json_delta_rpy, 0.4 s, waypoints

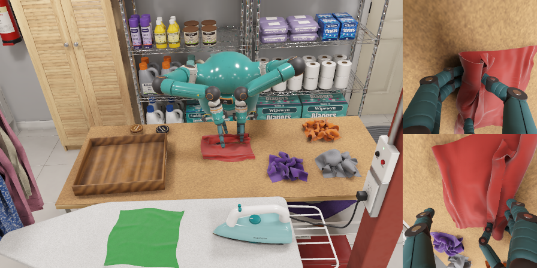R 570 -36 74, 17 19 -97, -98 4 -17, 126, tips 0 -76 145, 12 74 147, -12 74 147. L 501 56 29, 14 0 -99, 99 0 14, 26, tips 0 26 144, 12 -18 147, -12 -17 146. Base. Camera 1967 -32 1102, -81 -6 -58, -4 100 -5

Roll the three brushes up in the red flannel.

{"right": {"position": {"x": 3.7, "y": 0.1, "z": -17.8}, "thumb": {"thumb_x": 0.0, "thumb_y": 1.0, "thumb_z": -0.1}, "index": {"index_x": 0.0, "index_y": -0.1, "index_z": 0.1}, "middle": {"middle_x": 0.0, "middle_y": -0.1, "middle_z": 0.1}}, "left": {"position": {"x": -0.4, "y": 0.1, "z": -2.1}, "rotation": {"roll": 0.0, "pitch": 0.3, "yaw": 0.0}, "grip": 0.09, "thumb": {"thumb_x": 0.0, "thumb_y": -10.6, "thumb_z": -2.4}, "index": {"index_x": 0.0, "index_y": 9.8, "index_z": -3.3}, "middle": {"middle_x": 0.0, "middle_y": 9.9, "middle_z": -3.8}}, "base": {"forward": 0.1, "left": -0.1, "turn_left": 0.0}}
